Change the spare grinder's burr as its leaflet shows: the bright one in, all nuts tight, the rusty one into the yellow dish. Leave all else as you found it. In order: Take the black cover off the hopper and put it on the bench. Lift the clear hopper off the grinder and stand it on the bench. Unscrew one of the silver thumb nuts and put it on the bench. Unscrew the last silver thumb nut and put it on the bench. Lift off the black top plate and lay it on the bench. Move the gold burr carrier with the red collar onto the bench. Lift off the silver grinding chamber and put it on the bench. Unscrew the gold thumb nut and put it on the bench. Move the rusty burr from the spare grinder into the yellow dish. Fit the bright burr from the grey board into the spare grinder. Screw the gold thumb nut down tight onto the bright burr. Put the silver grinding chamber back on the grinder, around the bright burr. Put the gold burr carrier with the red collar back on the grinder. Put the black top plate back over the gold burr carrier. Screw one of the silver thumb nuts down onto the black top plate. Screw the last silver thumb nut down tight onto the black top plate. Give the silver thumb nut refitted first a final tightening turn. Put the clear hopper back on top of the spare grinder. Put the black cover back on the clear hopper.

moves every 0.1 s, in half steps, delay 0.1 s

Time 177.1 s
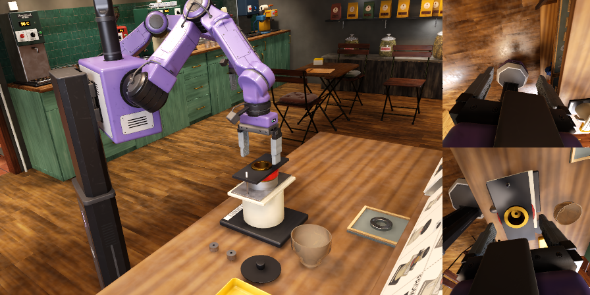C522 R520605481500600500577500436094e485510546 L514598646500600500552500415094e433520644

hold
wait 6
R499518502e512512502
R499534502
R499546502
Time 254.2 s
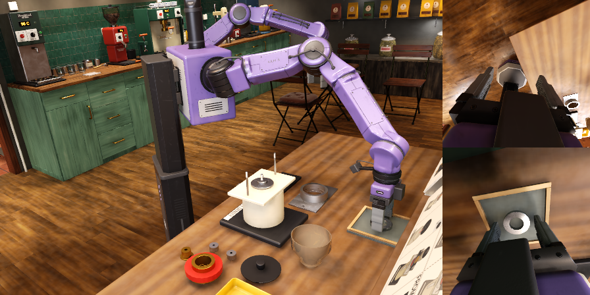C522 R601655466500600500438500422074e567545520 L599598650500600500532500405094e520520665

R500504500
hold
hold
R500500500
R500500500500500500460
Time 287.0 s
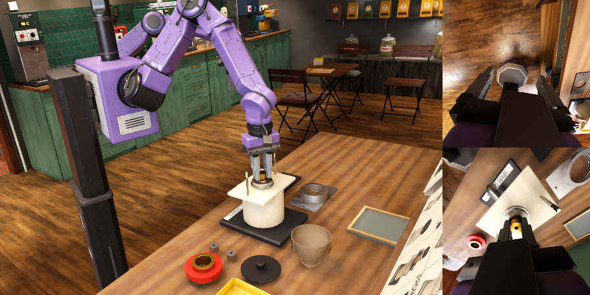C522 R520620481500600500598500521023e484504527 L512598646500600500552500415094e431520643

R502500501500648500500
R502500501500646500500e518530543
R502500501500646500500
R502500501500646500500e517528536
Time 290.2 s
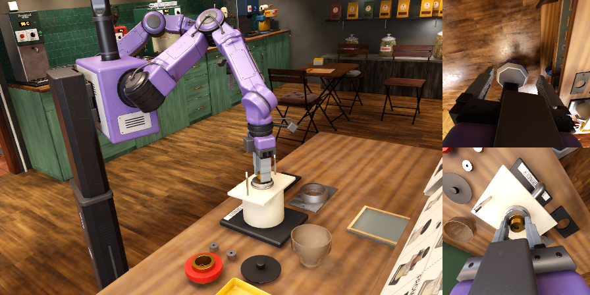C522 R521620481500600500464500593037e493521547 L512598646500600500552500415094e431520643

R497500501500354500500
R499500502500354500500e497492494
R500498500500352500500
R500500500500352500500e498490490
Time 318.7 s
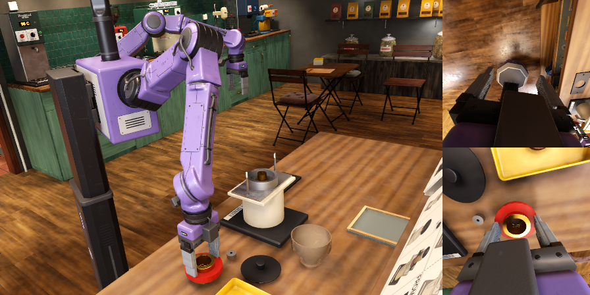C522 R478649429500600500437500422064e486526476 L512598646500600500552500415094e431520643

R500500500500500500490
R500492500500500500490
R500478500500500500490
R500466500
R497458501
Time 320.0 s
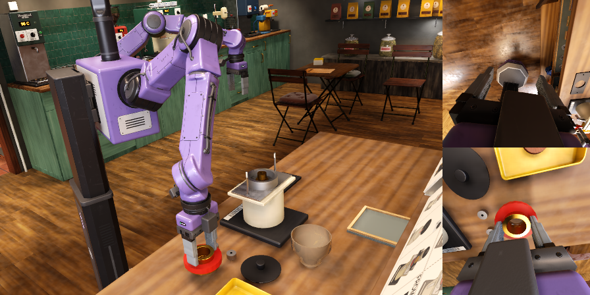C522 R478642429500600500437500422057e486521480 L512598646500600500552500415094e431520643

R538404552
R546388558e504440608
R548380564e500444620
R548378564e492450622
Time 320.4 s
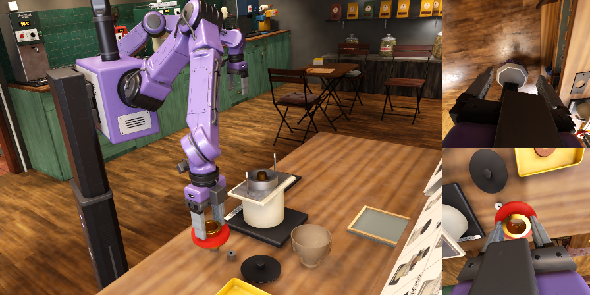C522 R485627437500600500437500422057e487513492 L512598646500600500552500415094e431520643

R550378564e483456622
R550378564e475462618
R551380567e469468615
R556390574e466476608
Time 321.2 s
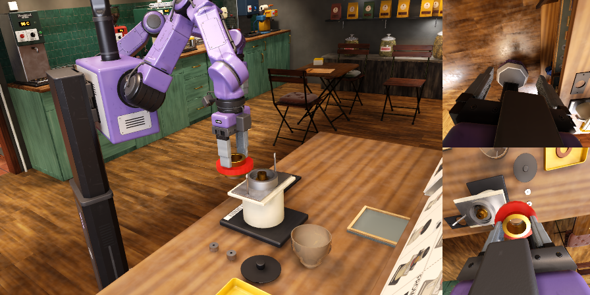C522 R503595460500600500437500422057e480502530 L512598646500600500552500415094e431520643

R586504608e492518568
R575528594e504522549
R558548575e514524530
R538554549e520522513
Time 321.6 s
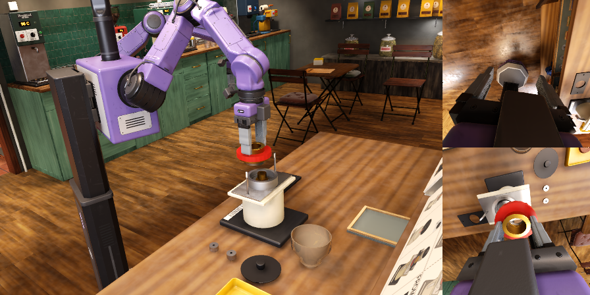C522 R516596476500600499437499422057e479504541 L512598646500600500552500415094e431520643

R521548529e521518504
R509530514
hold
hold
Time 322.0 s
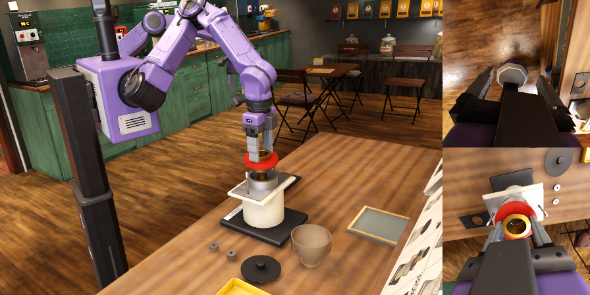C522 R520604481500600500437500422057e482508543 L512598646500600500552500415094e431520643

hold
R499496502
hold
hold
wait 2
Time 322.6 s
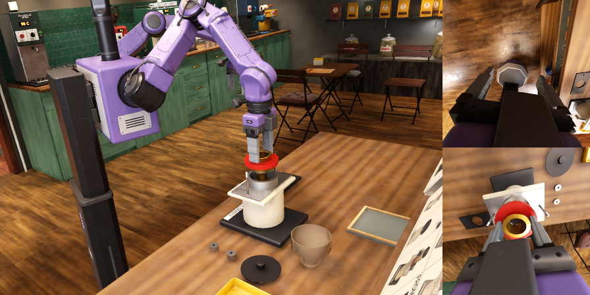C522 R520605481500600500437500422057e482508543 L512598646500600500552500415094e431520643

hold
hold
R497494501
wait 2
R497508501
R497522501
R497530501
R499530502
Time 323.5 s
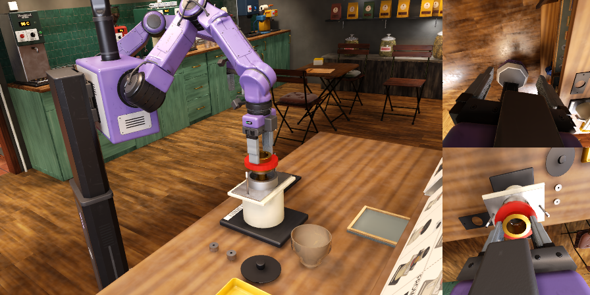C522 R520606481500600500437500422057e483508543 L512598646500600500552500415094e431520643

R499528502
R499524502
R497516501
hold
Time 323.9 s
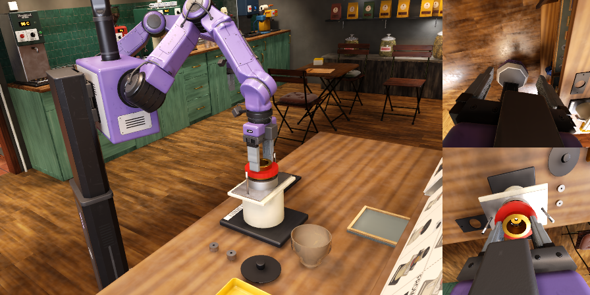C522 R520612481500600500437500422057e485510542 L512598646500600500552500415094e431520643

hold
hold
R497498501500500500514
hold
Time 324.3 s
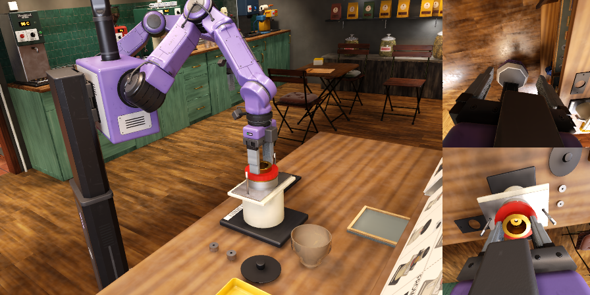C522 R520613481500600500437500422057e486510541 L512598646500600500552500415094e431520643

hold
R499500502
hold
hold
hold
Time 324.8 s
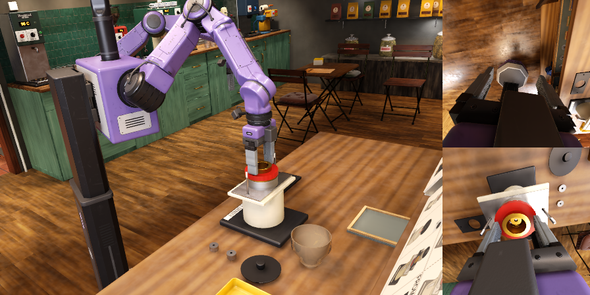C522 R520613481500600500437500422071e486510541 L512598646500600500552500415094e431520643

hold
R500500500
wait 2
R500476500
R501450503500498500503e476488515
R506434514501488498500e465482524
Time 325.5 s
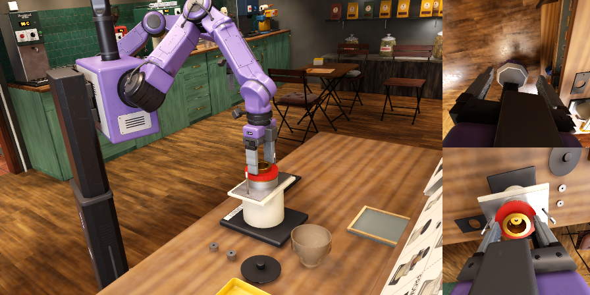C522 R520611481500600500437500422071e485510541 L512598646500600500552500415094e431520643

R511436531500474500503
R516456547500462500500
R519478558500454500503
R522492561500450500500
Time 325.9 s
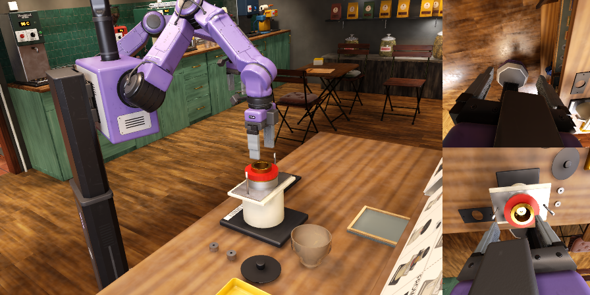C522 R522602486500600500449500414080e480507546 L512598646500600500552500415094e431520643

R524498562500448500503
R524500562500448500500
R523500564502448501503e482502522
R523500564502450501500e483502523
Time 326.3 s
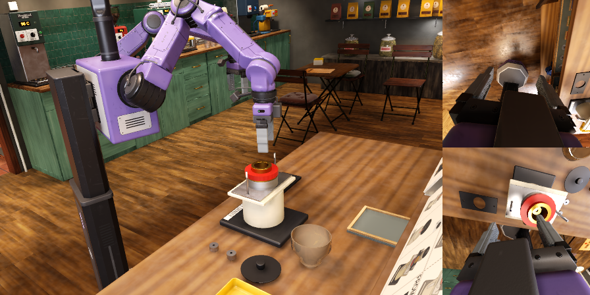C522 R526602496500600500475500403086e475506549 L512598646500600500552500415094e431520643

R523500564500450500503
R523502564500448500500
R523506564500448500500e484488496
R523520564502448501500
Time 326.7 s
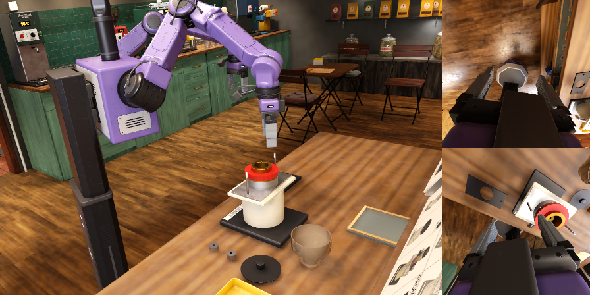C522 R529602507500600500504500400089e473506553 L512598646500600500552500415094e431520643

R523540564503448499500
R523572564501448498500
R523598564501448498503
R523616564500448500500e554544508
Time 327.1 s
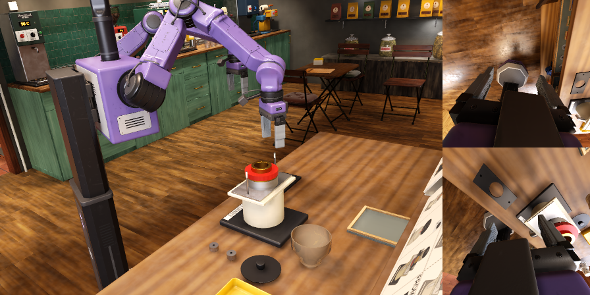C522 R533609517500600500533500405089e473506552 L512598646500600500552500415094e431520643

R523624564500450500500e561554509
R523630564500450500500e562562510
R521630563501450498500e562568507
R520622560501452498500e557568507
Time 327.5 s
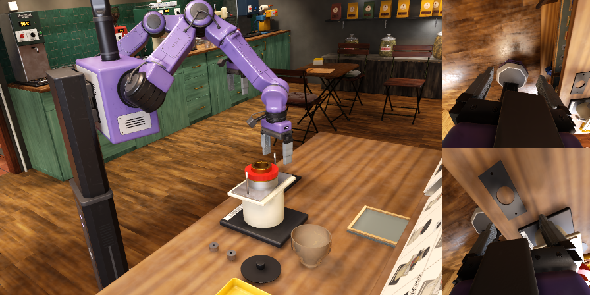C522 R537629527499600500558500419092e482514553 L512598646500600500552500415094e431520643

R519610555501456498500e551566506
R516588542501466498500e540556505
R511564531501474498500
R505538516
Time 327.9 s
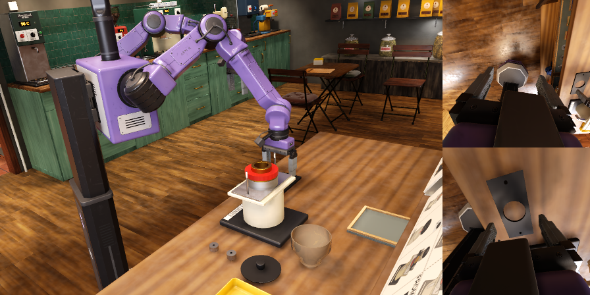C522 R540646536499600500575500434092e491525555 L512598646500600500552500415094e431520643

hold
R501506503
hold
hold
hold
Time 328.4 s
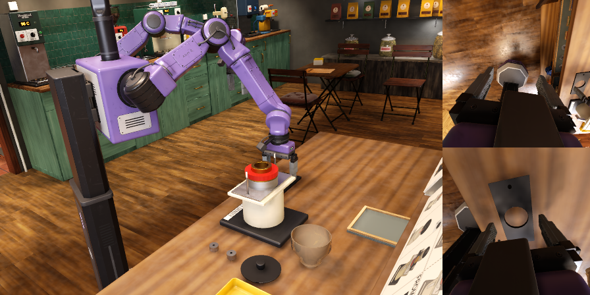C522 R541650537500600500578500438092e493528555 L512598646500600500552500415094e431520643

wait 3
R498518499
R498536499
R498548499
R498544499
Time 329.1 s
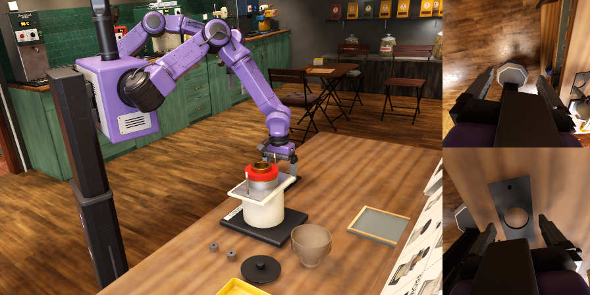C522 R540652537500600500578500438092e494529554 L512598646500600500552500415094e431520643

R500530500
hold
hold
hold
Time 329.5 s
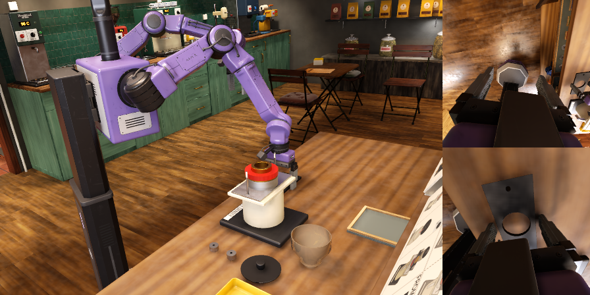C522 R540658537500600500578500438092e496533553 L512598646500600500552500415094e431520643

hold
R498500499500500500460
R498500499500500500460
R498500499500500500460
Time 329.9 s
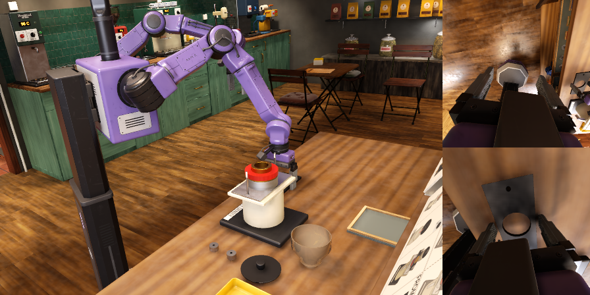C522 R540658537500600500578500438079e496533553 L512598646500600500552500415094e431520643

R500500500500500500490
R500498500500500500490
R500486500500500500490
R500472500
R500462500
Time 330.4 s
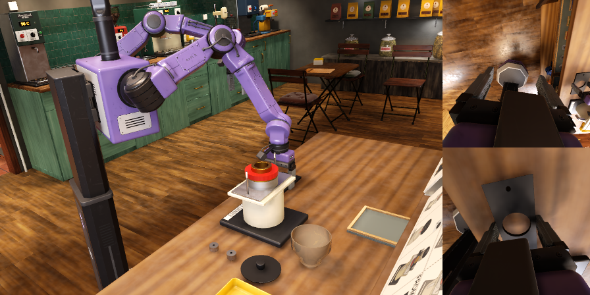C522 R540657537500600500578500438079e496533553 L512598646500600500552500415094e431520643

R499462502
R497472501
Re491494509
hold
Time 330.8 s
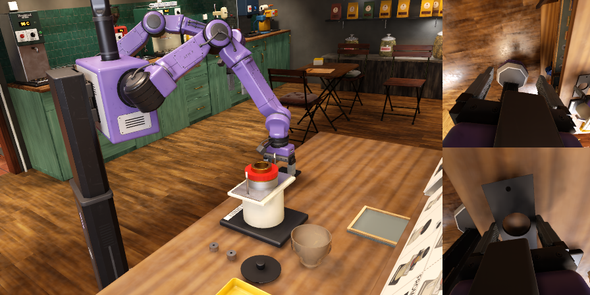C522 R540652537500600500578500438079e494529554 L512598646500600500552500415094e431520643

hold
hold
R500498500
R499486497
R497464489
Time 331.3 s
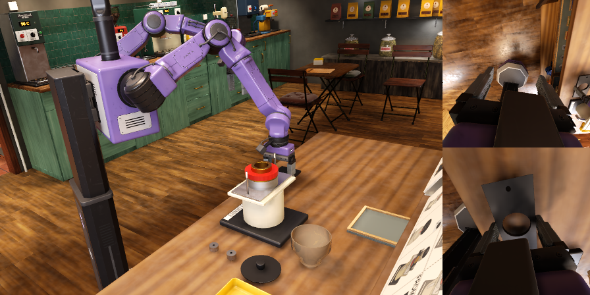C522 R540652537500600500578500438079e493529555 L512598646500600500552500415094e431520643

R494432481
R490400472
R486376466e443424493
R484362462e431422493
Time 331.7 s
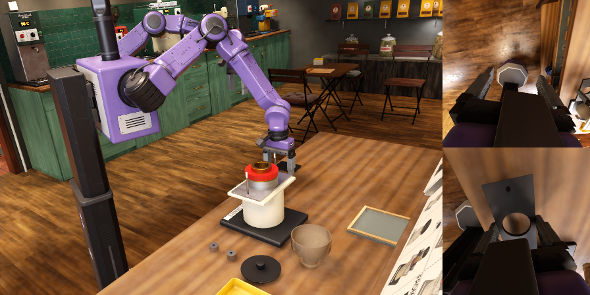C522 R540643535500600500578500438079e490523554 L512598646500600500552500415094e431520643

R481358458e428426491
R481358454e428430487
R477366441e434436479
R472380424e441444471
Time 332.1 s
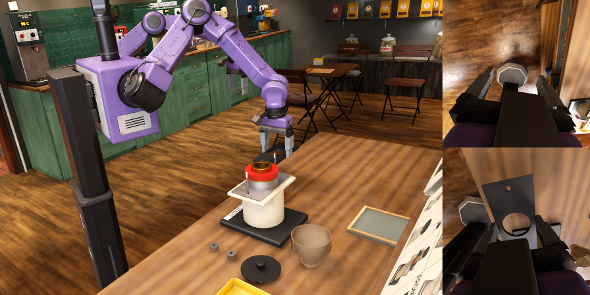C522 R537621528501600500578500438079e479510552 L512598646500600500552500415094e431520643

R463408402e458454460
R456442382e479464450
R450472368e497472442
R448490362e508480437
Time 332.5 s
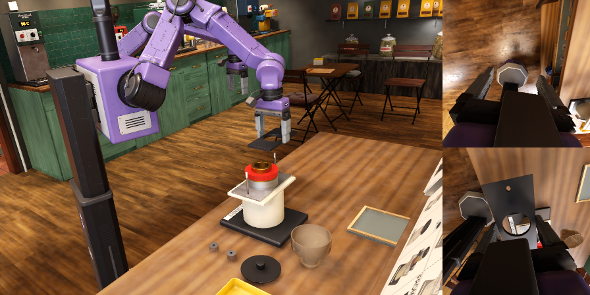C522 R532605514501600500578500438079e471502546 L512598646500600500552500415094e431520643

R450498363
R452498371
R457500392
R467498417
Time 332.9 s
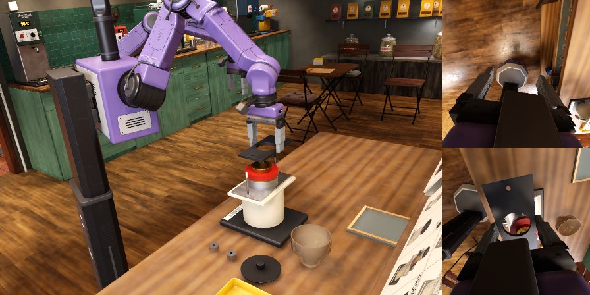C522 R525604493500600501578500438079e472499535 L512598646500600500552500415094e431520643

R477498445
hold
hold
hold
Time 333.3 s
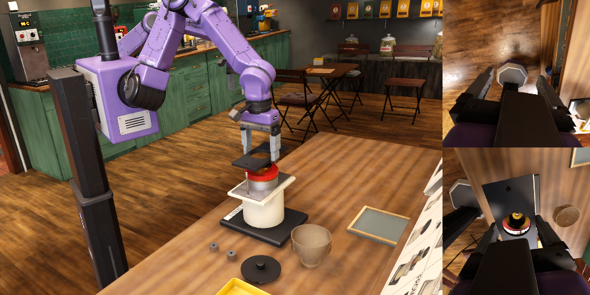C522 R520604482500600501578500438079e473498529 L512598646500600500552500415094e431520643

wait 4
R500498500
hold
hold
R500506500
R500514500
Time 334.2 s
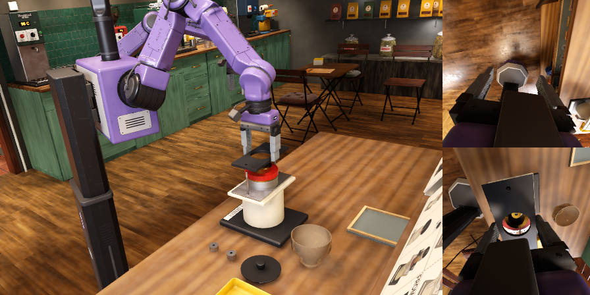C522 R520604481500600500578500438079e473498529 L512598646500600500552500415094e431520643

R500524500
R498528499
R498522499e516510499
Re510506503
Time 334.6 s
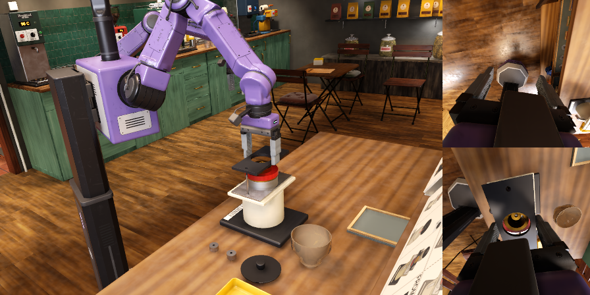C522 R520607481500600500578500438079e475499528 L512598646500600500552500415094e431520643

hold
hold
R499498502
hold
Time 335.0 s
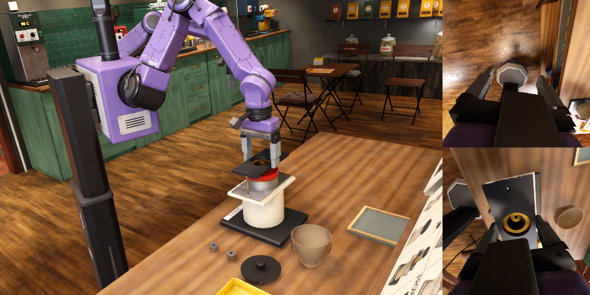C522 R520609481500600500578500438079e477499528 L512598646500600500552500415094e431520643

R500504500
R500512500
R499518502
R499520502
R497518501
